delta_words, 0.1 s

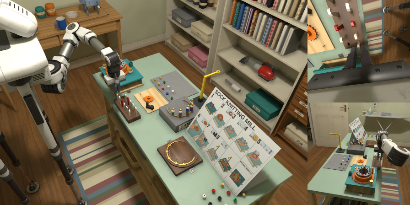R -219 976 1113, 0 100 0, -86 0 -51, 14. Base. Camera 1083, 0 69 72, 100 0 0

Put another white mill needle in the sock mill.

R right 1 down 10 near 1
